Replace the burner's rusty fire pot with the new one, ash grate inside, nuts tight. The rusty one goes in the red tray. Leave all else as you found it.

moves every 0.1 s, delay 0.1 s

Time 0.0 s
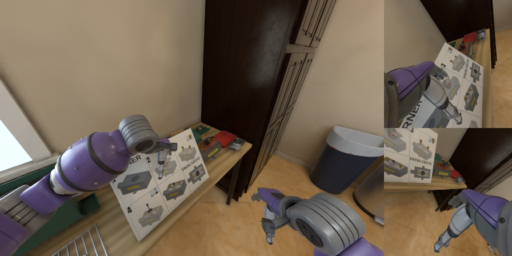C529 R556611309500600500508500600096t515488623i521606624m504606625r487607622e587606233 L476591345500600500491500400096t515512623i521394624m504394625r487393622e412573289 E505530

hold
L500493500
L500483500
L500472500
L501465500
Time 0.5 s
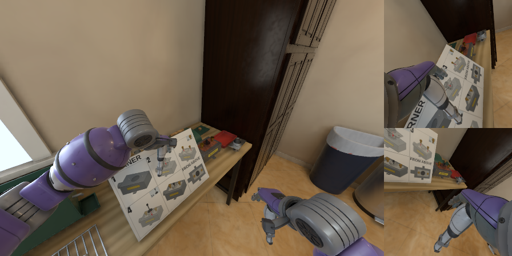C529 R556611309500600500508500600096t515488623i521606624m504606625r487607622e587606233 L476586345500600500492500400096t515512623i521394624m504394625r487393622e413572290 E505530

L500465500e504479513
L500472500e499476510
L499482500e497482506
L500492500e498492502
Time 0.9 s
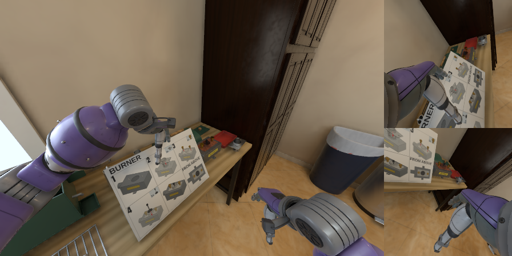C529 R556611309500600500508500600096t515488623i521606624m504606625r487607622e587606233 L476573345500600500491500400096t515512623i521394624m504394625r487393622e414564295 E505530

L500499500
hold
hold
B501499501
B502497503
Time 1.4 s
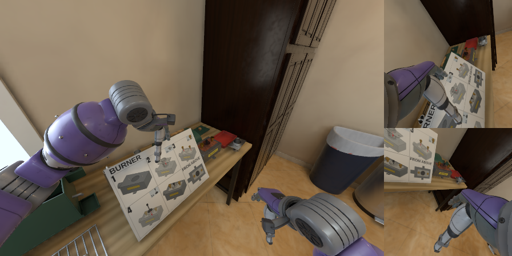C529 R556611309500600500508500600096t515488623i521606624m504606625r487607622e587606233 L476572345500600500491500400096t515512623i521394624m504394625r487393622e413562295 E505530

B505493506
B507490510
B510486513
B512483516
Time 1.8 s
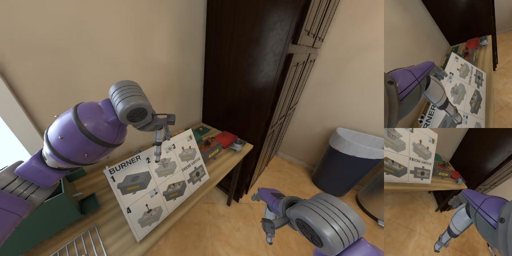C529 R556611309500600500508500600096t515488623i521606624m504606625r487607622e588606233 L476572345500600500491500400096t515512623i521394624m504394625r487393622e414562296 E505530

B515480518
B517477521
B519475524
B521472527
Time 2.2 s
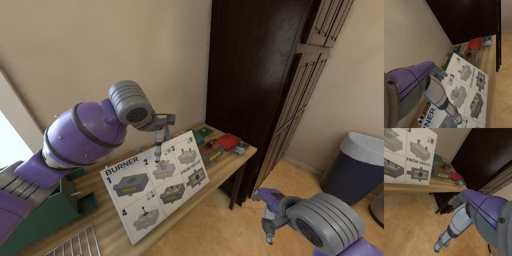C529 R556611309500600500508500600096t515488623i521606624m504606625r487607622e588606233 L476572345500600500491500400096t515512623i521394624m504394625r487393622e413562295 E505530

B522470529
B524467531
B525466532
B527464534
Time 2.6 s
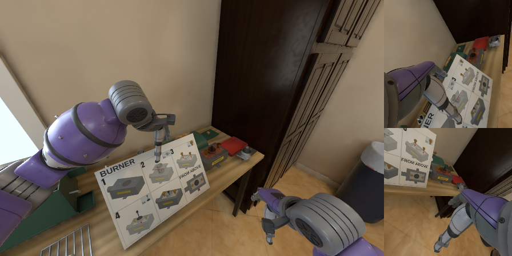C529 R556611309500600500508500600096t515488623i521606624m504606625r487607622e588606233 L476572345500600500491500400096t515512623i521394624m504394625r487393622e414562295 E505530

B528463535
B529462537
B529461537
B530460538
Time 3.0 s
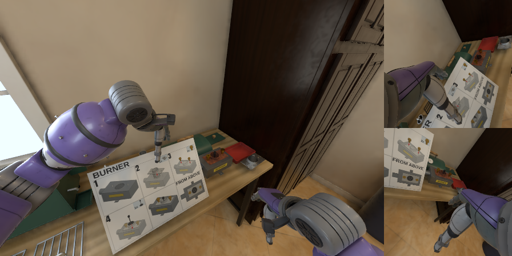C529 R556611309500600500508500600096t515488623i521606624m504606625r487607622e587606233 L476572345500600500491500400096t515512623i521394624m504394625r487393622e413562295 E505530

B530460537
B529461537
B529462537
B528463536
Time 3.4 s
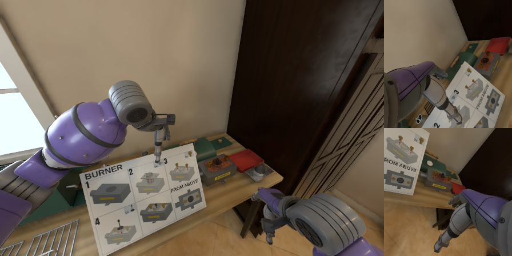C529 R556611309500600500508500600096t515488623i521606624m504606625r487607622e587606233 L476572345500600500491500400096t515512623i521394624m504394625r487393622e413562295 E505530

B528463535
B527464534
B526465533
B524467531
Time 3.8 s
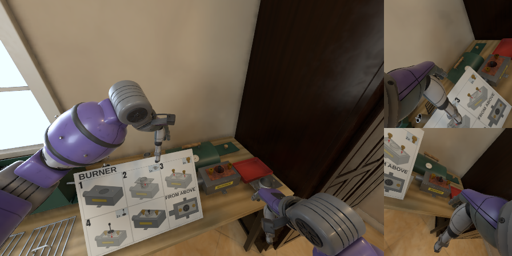C529 R556611309500600500508500600096t515488623i521606624m504606625r487607622e587606233 L476572345500600500491500400096t515512623i521394624m504394625r487393622e413562295 E505530

B523469529
B521472527
B519474525
B517477522
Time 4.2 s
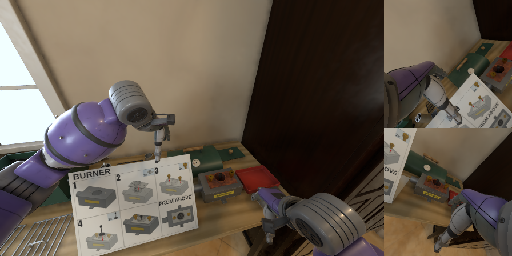C529 R556611309500600500508500600096t515488623i521606624m504606625r487607622e587606233 L476572345500600500491500400096t515512623i521394624m504394625r487393622e413562295 E505530

B515481518
B513483516
B509486513
B507489510
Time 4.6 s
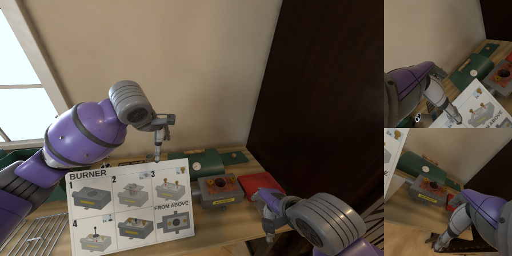C529 R556611309500600500508500600096t515488623i521606624m504606625r487607622e587606233 L476572345500600500491500400096t515512623i521394624m504394625r487393622e413562295 E505530

B505493506
B503497503
hold
hold
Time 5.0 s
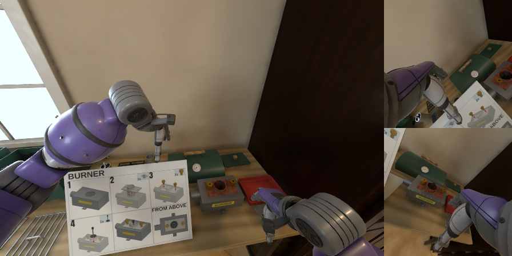C529 R556611309500600500508500600096t515488623i521606624m504606625r487607622e587606233 L476572345500600500491500400096t515512623i521394624m504394625r487393622e413562295 E505530

hold
hold
hold
hold
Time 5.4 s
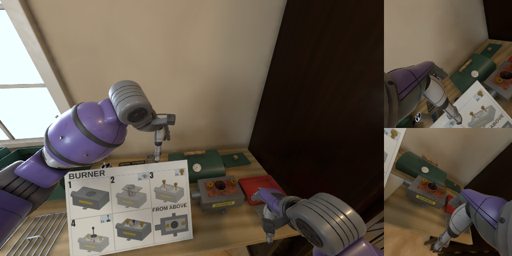C529 R556611309500600500508500600096t515488623i521606624m504606625r487607622e587606233 L476572345500600500491500400096t515512623i521394624m504394625r487393622e413562295 E505530

hold
hold
E492510
E474535
E452565
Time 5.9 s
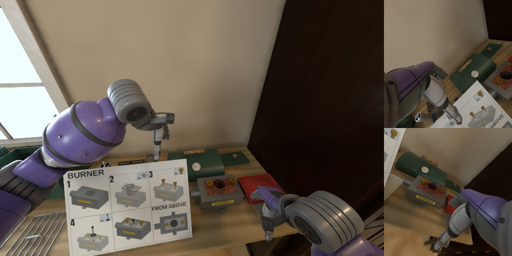C530 R555611310500600500507500600096t515488623i521606624m504606625r487607622e587606235 L474572345500600500493500400096t515512623i521394624m504394625r487393622e412561294 E504531

E436588
E434590
E448570
hold
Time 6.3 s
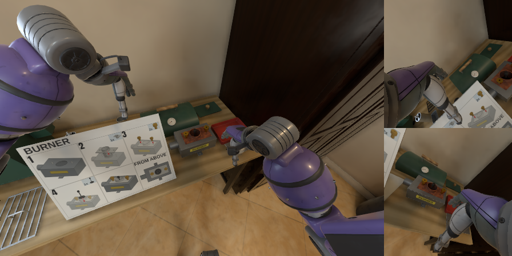C550 R534605323500600500482500598096t515488623i521606624m504606625r487607622e584599258 L447566337500600500518500402096t515512623i521394624m504394625r487393622e400555273 E490550

hold
hold
hold
hold
hold
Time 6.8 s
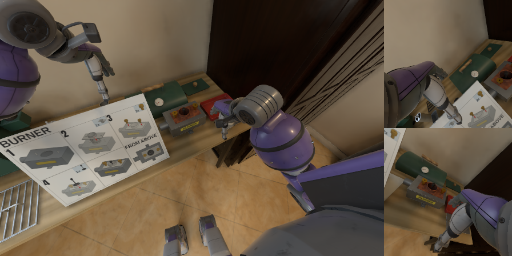C555 R527603326500600500475500597096t515488623i521606624m504606625r487607622e582598265 L440564334500600500525500403096t515512623i521394624m504394625r487393622e397554266 E486556

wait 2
Ri501500500r500492501
Ri502500500m501500500r500462496
Rm502500500r502437471
Rm502500500r502447450
Ri501500500r503473454
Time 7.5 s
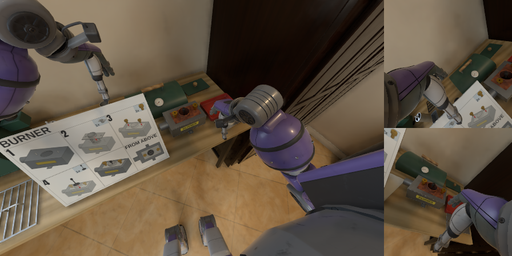C555 R527603326500600500475500597096t515488623i523605624m505606625r488552606e582598265 L440564334500600500525500403096t515512623i521394624m504394625r487393622e397554266 E486556

Rr501496473
hold
Rr500501496
R497501506500499500500t500505501i500491501m500494500
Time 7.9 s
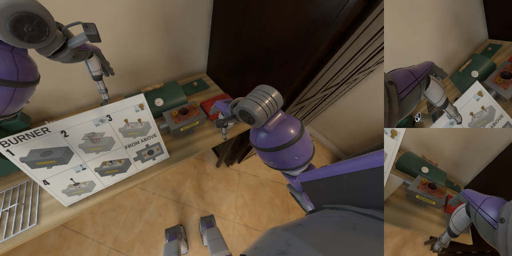C555 R527603326500600500475500597096t515488623i524605624m506606625r490540567e582598265 L440564334500600500525500403096t515512623i521394624m504394625r487393622e397554266 E486556

R491504518500497500500t500511501i500486501m500489500r500500499
R484507531500495500500t500512501i500486500m500488500
R479509540500493500500t500513500i500489500m500488500
R477510545500493500500t500512500i500488500m500488500
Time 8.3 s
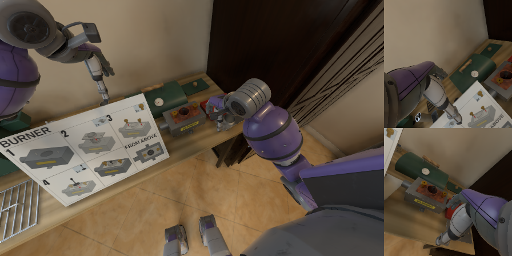C555 R522605335500600500470500595078t515499624i524590625m506595625r490540566e579598270 L440564334500600500525500403096t515512623i521394624m504394625r487393622e397554267 E486556

R477510547501493500500t500513500i500487500m500488500
R476510547501492501500t500513500i500488500m500488500
R476510547501492501500t500511500i500495500m500488500
R478509542501493501500t500509500i500495500m500493500
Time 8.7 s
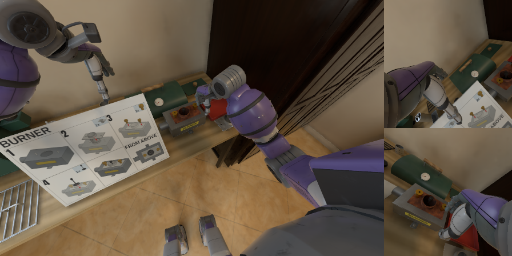C555 R512610355500600499459501591047t515515624i524575625m506579625r490540566e570595283 L440564334500600500525500403096t515512623i521394624m504394625r487393622e397554267 E486556

R483507534501495500500t500502500m500495500
R489505523501496500500t500502500i500497500m500497500
R495502510t500504499i500498499m500497499
Rt501518496i499491498m500491497r500500497
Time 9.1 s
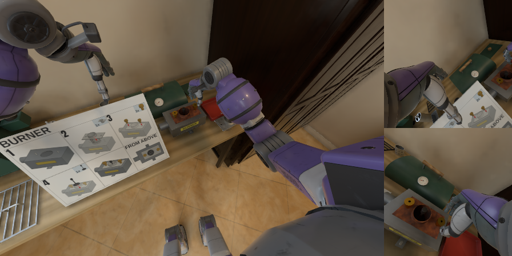C555 R506612367500600499453501588037t515520624i524572625m506572625r490540566e562590293 L440564334500600500525500403096t515512623i521394624m504394625r487393622e397554266 E486556

Rt500501500i500499500m500499500r500500499
Rt501510498i500495499m500495499r500500499
Rt499492502i501505501m500504502r500500502
hold
